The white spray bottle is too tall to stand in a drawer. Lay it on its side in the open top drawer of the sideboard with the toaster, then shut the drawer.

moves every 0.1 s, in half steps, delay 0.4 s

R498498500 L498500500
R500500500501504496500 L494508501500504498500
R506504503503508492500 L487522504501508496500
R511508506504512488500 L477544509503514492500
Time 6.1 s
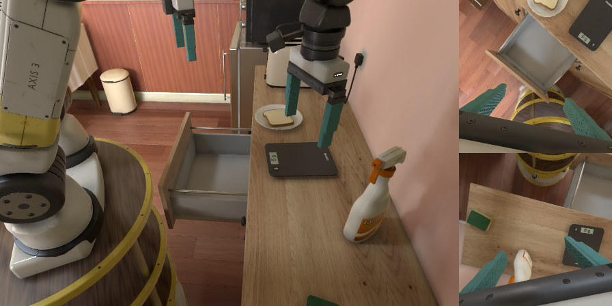C539 R541587372500600500462500593110e458504344 L470578459500600500538500407110e387494432

R519514507504518482500 L470564514503520490500
R523518507505524477500 L463578517504524488500
R525518508506528475500 L459586519502526486500
R527516508506528475500 L457590518502528486500
R527516508504526474500 L457590518502528486500
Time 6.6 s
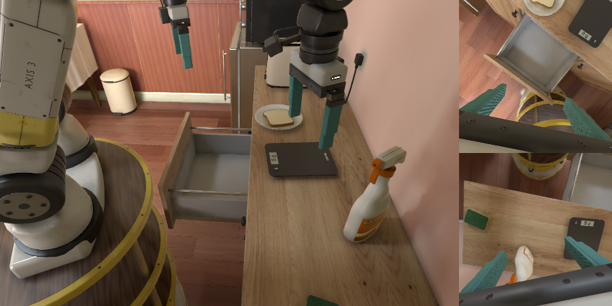C539 R543589373507600502469500595110e457503344 L467586460504600501530500405110e385494432

R528518504502526474500 L457590516502528486500
R527518506500526472500 L457590516500528486500
R526516504498526473500 L459588517498528486500
R524514503497526475500 L461584517500528486500
R524514503497526475500 L462580515500526486500
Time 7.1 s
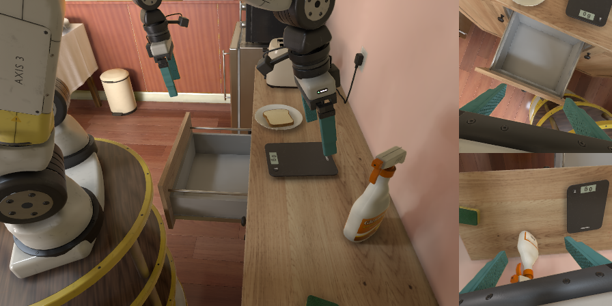C539 R551594376530595502494500600110e452501344 L456610465516599500505500400110e380493432

R522514503497524477500 L462576513500524488500e538520560
R520512501495522479460 L464572513498524488500
R520512501493522479460 L464576513498526488500
R520512503493524479460 L462578513498526488500
R520514501491526477460 L462580513496528487500
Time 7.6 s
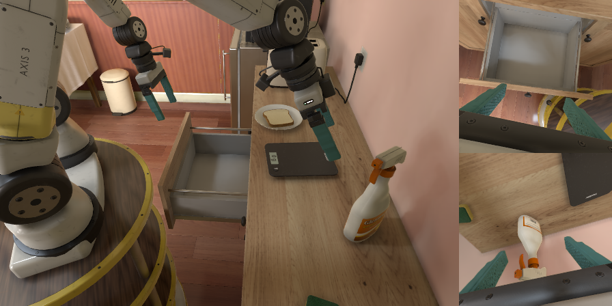C539 R558599377550586490519500598110e451501352 L446634469528596494480500402110e388495439

R522514499489526476460 L458586514494528487500
R522514501489526476471 L456590514494528487500e454594629
R522514499487528476500 L456590514494528487500e435604618
R520514499485528476500 L458590514493528489500e435610602
R520514499485528478500 L464592511493528489500e447612588
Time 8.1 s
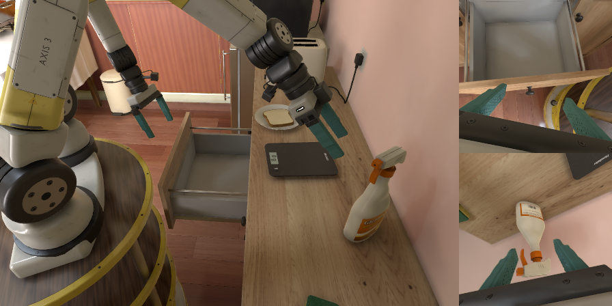C539 R564603378563573472540501592070e451505369 L436656473536592482457499410110e391507466

R520514499485526480500 L475594509493524491500e461616575
R521514497483526479500 L487598506495520493500e473618563
R518514499482528481500 L501594504497516495500e487612551
R518514499480528483500 L514584500496512497500e499600538
R516514498480526483500 L518564499498506498500e509576525
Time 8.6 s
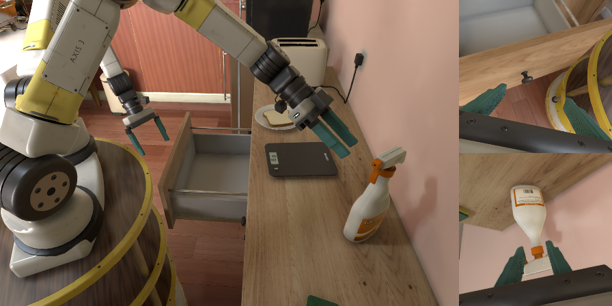C539 R571607379566554447562500578041e454519395 L425681476539586466435500424110e375535496

R514514498482524485500 L519542497e514548516
R510510499485518490500 L512522498502500500500
R506506497489512492500
R502502498495508495500
hold
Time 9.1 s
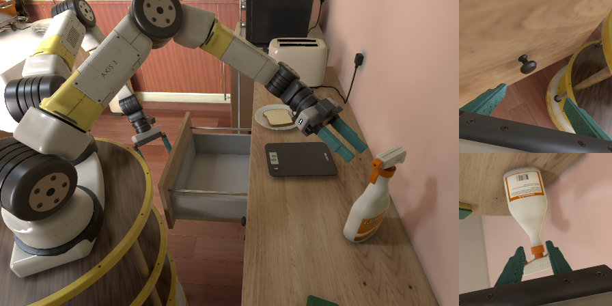C539 R576611379558534426579500562041e462542411 L427703477538582458426500432110e371564508

hold
hold
hold
hold
R499498496 L499498496
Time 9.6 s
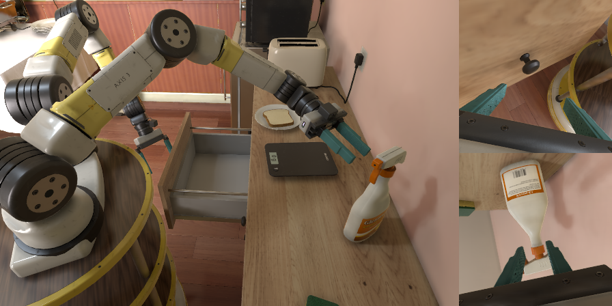C539 R578612380551524417585500553041e468554414 L429706477538583459426500432110e373567509

L499496496
R499498496
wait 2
R506504483500498500500
R517508466500496500500
R528512447500496500500
R533516440500496500500
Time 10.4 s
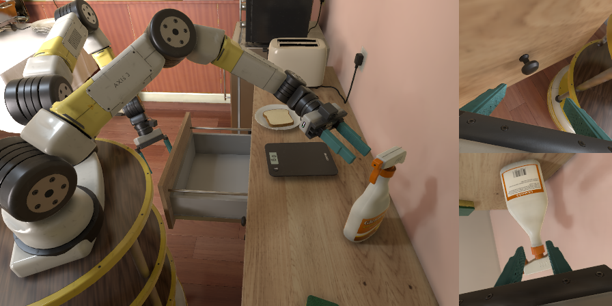C539 R578612379551524418585500553041e468554414 L429705477538583459426500432110e373566509

R530516442
R524512455
R519508464
R514504474
R508502483
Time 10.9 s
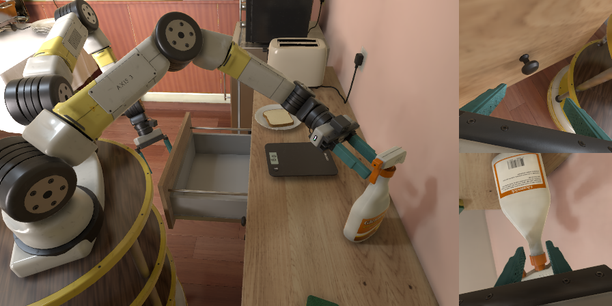C539 R584615370553524419583500555041e471555411 L429705477538583459426500432110e373566509

hold
R498498498
R498498498500498500460
R498498498
hold
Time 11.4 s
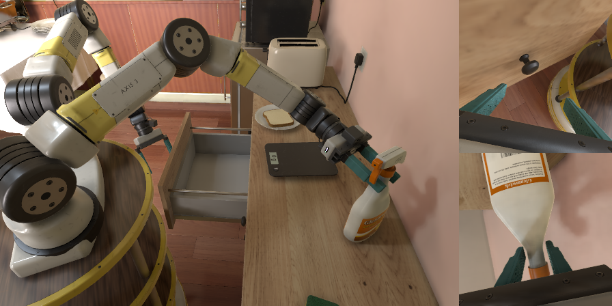C539 R589618362554524419583500555041e476557408 L429705477538583459426500432110e373566509

hold
hold
hold
R498496498
R498484498
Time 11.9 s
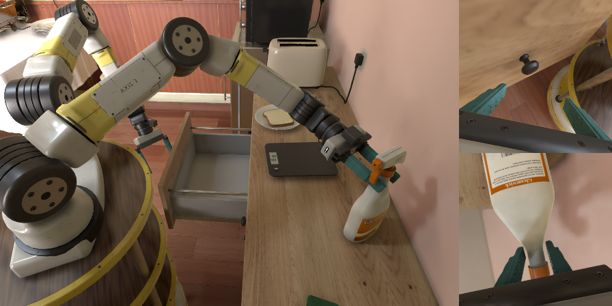C539 R589617362554524420583500556041e476557408 L429705477538583459426500432110e373566509

R498466498
R498442498
R498430498
R498438498
R499456496
R498478498
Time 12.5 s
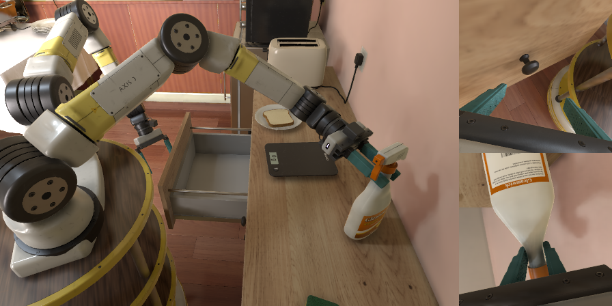C539 R589613362554525420583501556030e475555408 L429705477538583459426500432110e373566509

R498490498
hold
hold
R487498506506504503500 L501498496
R473498516511506506500 L503498494
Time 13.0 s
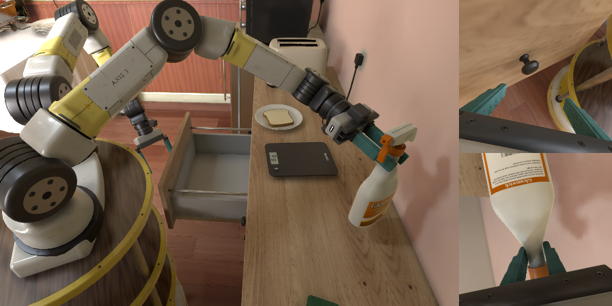C539 R589603362554524420583501556030e473548406 L429705477538583459426500432110e373566509

R459498531517508508500
R448500539523512511500
R441502548528514514500
R435502549530516514500
R432502553532516515500
R432504555533516513500
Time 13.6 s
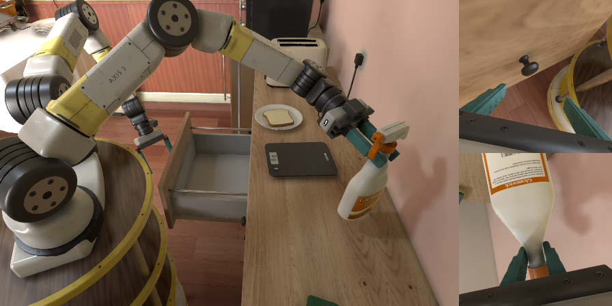C539 R584603365550533420585500553030e471544404 L429705476538583459426500432110e373566509

R429506557533516513500
R427508558535516513500
R427508560535516511500
R427510562535516509500e489470474
R424514566535516509500
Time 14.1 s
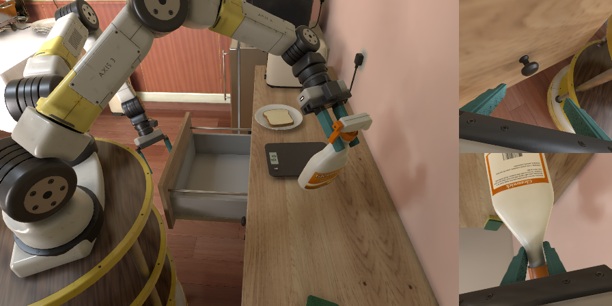C539 R568604378534558426591500542031e467533399 L429705476538583459426500432110e373566509

R422514568537516509500
R419516572537516509500
R417520573535516507500
R417524575536514505500
R415526575536514505500
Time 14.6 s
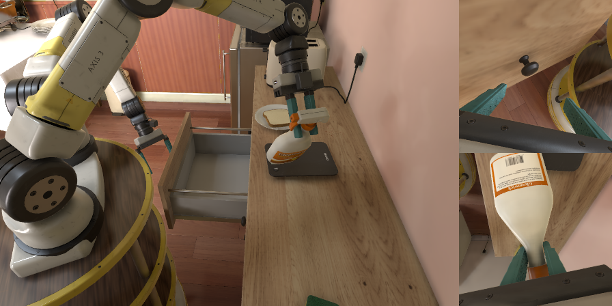C539 R549608394517581443596500528031e462524393 L429705476538583459426500432110e373566509

R417528575536514505500
R419530575534512505500
R419534574530512504500
R421538572528510502500
R424542570528510500500
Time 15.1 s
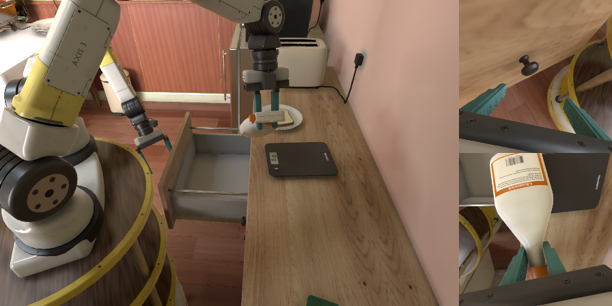C539 R524615416505596472599499513030e454515388 L429705476538583459426500432110e373566509

R424542568528510500500
R428548565526508502500
R433556561524508501500
R440566556524508499500
R446576551522506499500
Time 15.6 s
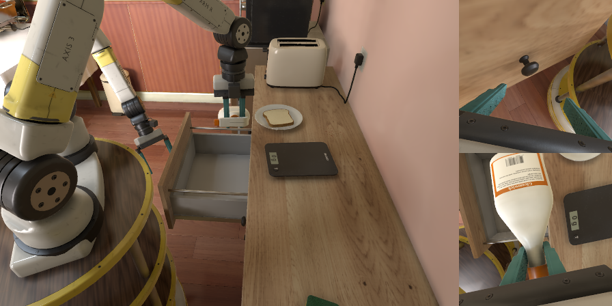C539 R505626433501600494600499503030e447511387 L429705476538583459426500432110e373566509

R458584543518504499500
R467592534516504498500
R477596523514504500500
R486600514510502499500
R497602508508500499500
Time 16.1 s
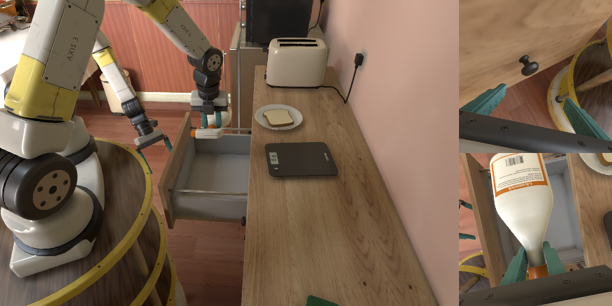C539 R485645451501599515600500493030e445514393 L429705476538583459426500432110e373566509

R501604504
R506602501
R506602499
R506600499
R504596499
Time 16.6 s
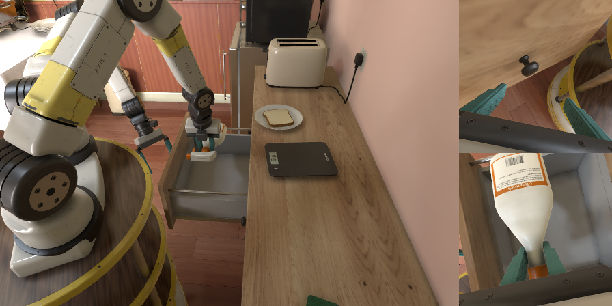C539 R479670457502598521600500491030e455530406 L429705476538583459426500432110e373566509

R504578499
R504562499
R502548500
R500540498
R499534494
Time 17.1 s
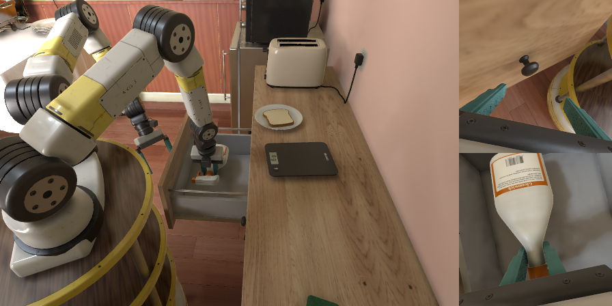C539 R481702457502598521600500491030e467553414 L429705476538583459426500432110e373566509

R498524498
R498514498
hold
hold
hold
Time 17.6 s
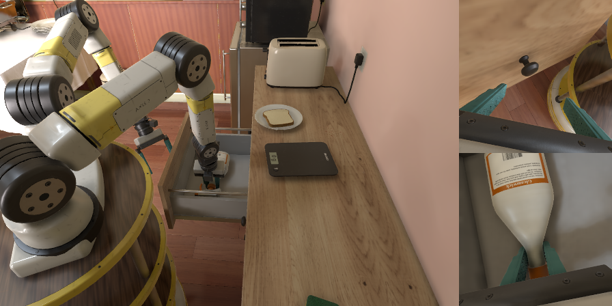C539 R481716457502597524600500491031e474566413 L429705476538583459426500432110e373566509

R498498498500500500512
hold
hold
hold
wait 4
R500496498
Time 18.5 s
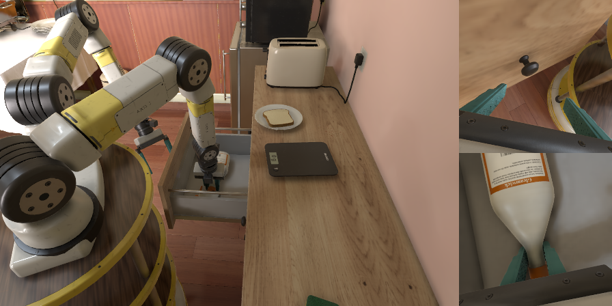C539 R481718457502597524600500491030e474568414 L429705476538583459426500432110e373566509

R501482494
R499462490
R498440488
R496422485
R498408488
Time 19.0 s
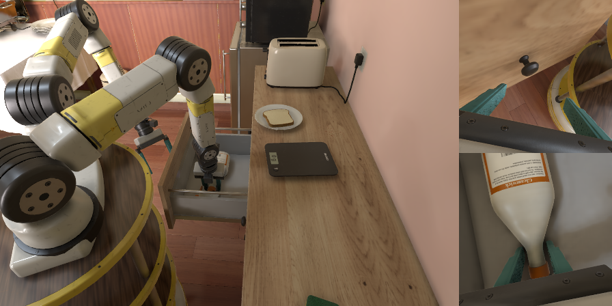C539 R481718457502597524600500491042e474568414 L429705476538583459426500432110e373566509

R499402494
R498398498
R498396498500500500540e459418474
R499396494500500500540
R500398486500500500540
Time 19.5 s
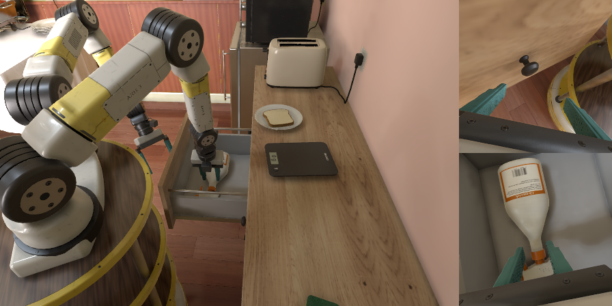C539 R481698454502597524600500491042e471552409 L429705476538583459426500432110e373566509

R495400475500500500540
R495404461498500500540
R494414445500500500532
R491426432
R492440426
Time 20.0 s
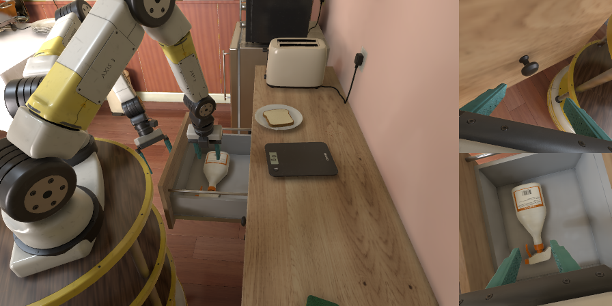C539 R481673453502597524600500491057e460528400 L429705476538583459426500432110e373566509

R492454430498500502500
R494470445
R495482461
R497492479
R497498492
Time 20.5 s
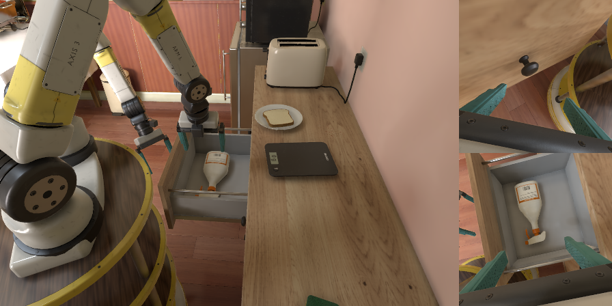C539 R479650436503597525600500491110e451510382 L429705476538583459426500432110e373566509

hold
hold
L506498497
L517498494
L521498493
L523498493
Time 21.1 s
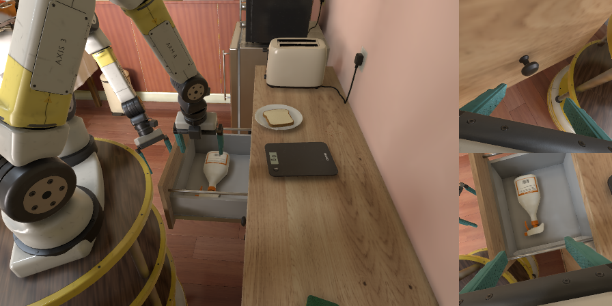C539 R479646429502597524600500491110e449506375 L429705476538583459426500432110e373566509

L529498492
L540498491
L566500489
L589500486
L603500484
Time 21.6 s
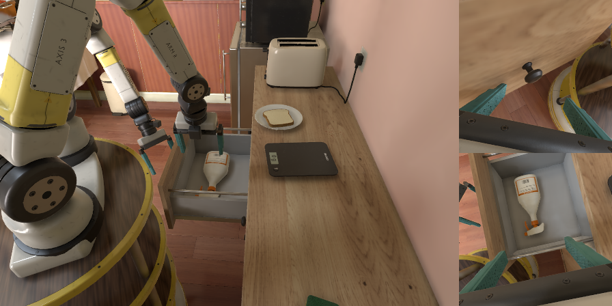C539 R479646429502597524600500491110e449506375 L434705476538583459427500432109e376567509

L609498485
L611498483
L611498483
L611498483e595510473
L611498483e595510469
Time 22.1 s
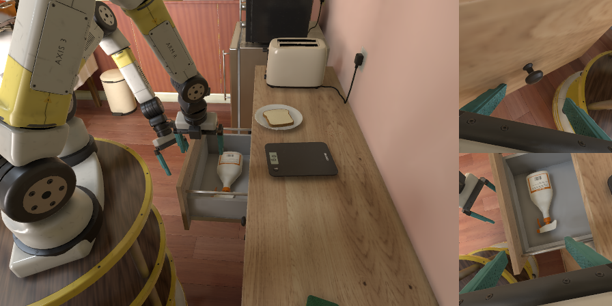C539 R479646429502597524600500491110e449506375 L449705474538583459427500432109e391568509

L611498485e590512464
L607498485e584514461
L595498487
L576498488
L552498491
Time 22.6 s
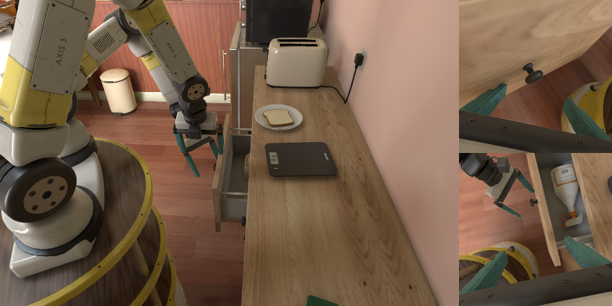C539 R479646429502597524600500491110e449506375 L481705471537583459427499432109e416570504

L531498494
L519498495
L517496494
L517496494
L517498494
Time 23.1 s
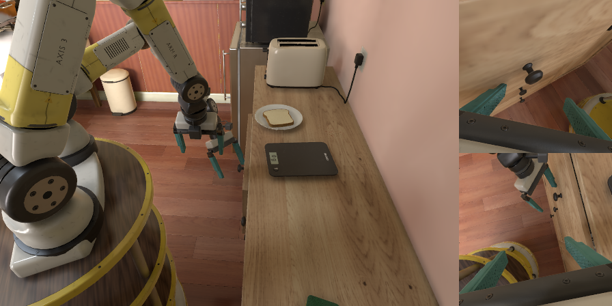C539 R479646429502597524600500491110e449506375 L502705469537583459427499432110e433573496

L515498496
L515496496
hold
hold
hold
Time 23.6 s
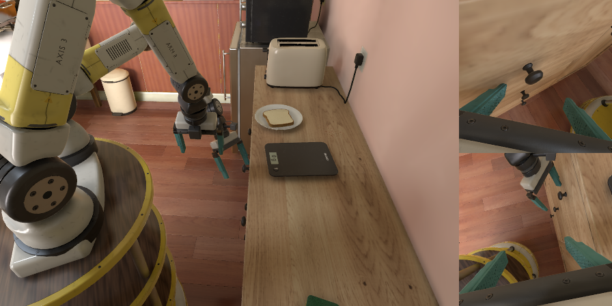C539 R479646429502597524600500491110e449506375 L508705469538583459427499432110e436573494

L503496496
L505496497
L509496495
L513498496
L513498496
L515498496
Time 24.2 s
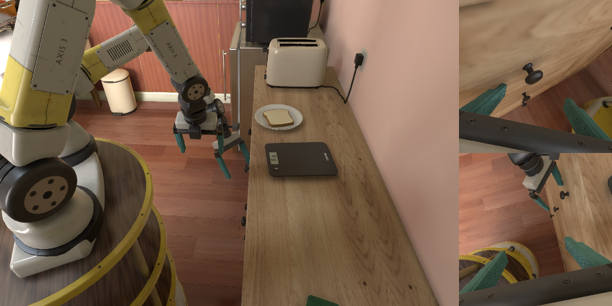C539 R479646429502597524600500491110e449506375 L509705469538583459427499432110e437574493

L517498494
L498498498500500500500
L498498498500502498500
R498498498
hold
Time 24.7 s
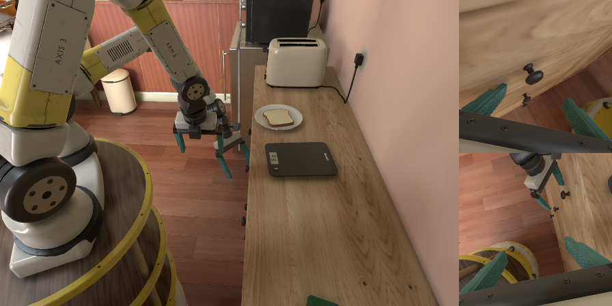C539 R478646429502597524600500491110e449506375 L510705469538583459427499431108e438574492

hold
L501498496
L496496497
L482496499500504498500
L461496505
L436492507500502500500
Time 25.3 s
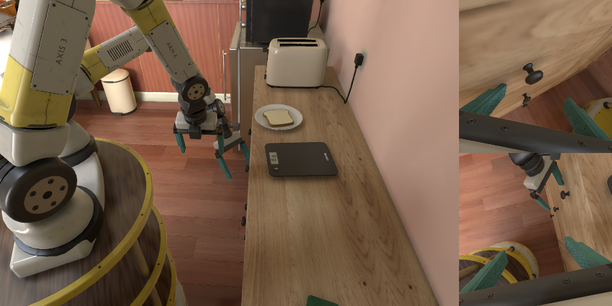C539 R479646429502597524600500491110e449506375 L510705469538583459427500431110e438574493

L422484507500502500500
L424474506
L435468505
L453472504
L469480502
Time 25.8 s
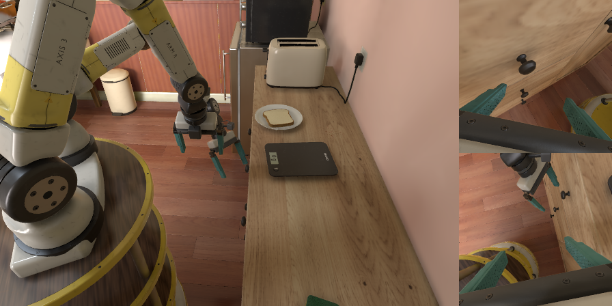C539 R479646429502597524600500491110e449506375 L502705469538583459426500432110e431572497

L486490500
L496496499
hold
hold
hold
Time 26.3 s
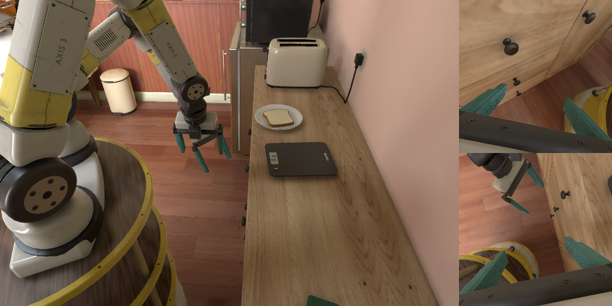C539 R479646429502597524600500491110e449506375 L487698471538583459426501433110e419565501

hold
hold
hold
hold
L498498498
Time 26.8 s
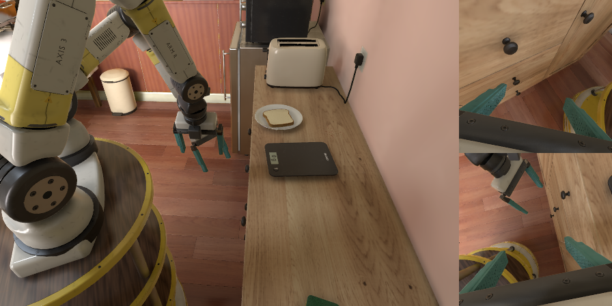C539 R479646429502597524600500491110e449506375 L487698471538583458426500433110e418564501

hold
hold
hold
hold
hold
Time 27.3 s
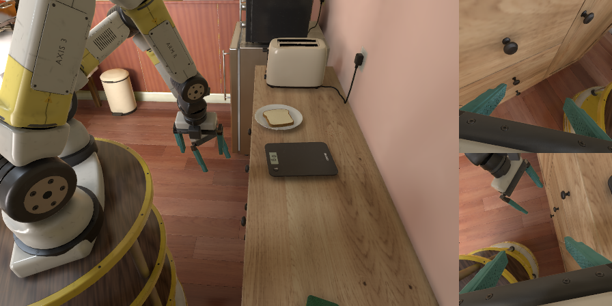C539 R479646429502597524600500491110e449506375 L487698471538583458426500433110e418564501

done
